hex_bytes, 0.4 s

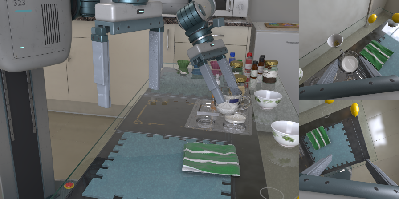R -34 205 613, 0 100 0, -65 0 -76, 128. L 229 317 911, 41 82 -39, -69 0 -72, 77. Camera 1189, 0 34 94, 100 -1 0

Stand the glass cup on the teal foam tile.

80181680180080080000090AC559638008008007B0
